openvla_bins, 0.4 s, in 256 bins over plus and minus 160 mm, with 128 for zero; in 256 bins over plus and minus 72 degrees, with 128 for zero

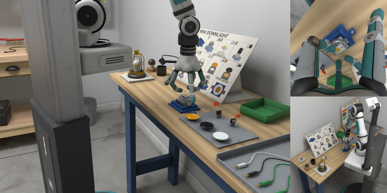R 163 -20 997, 2 93 37, 93 -15 34, 34, tips 0 -26 132, 105 -34 136, 14 20 132, -14 20 132, -105 -34 137. Base. Camera 405, 0 -93 -36

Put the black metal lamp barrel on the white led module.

128 122 125 128 128 128 58 128 127 128 131 127 125 128 128 128 128 129 129 124 127 124 128 128 128
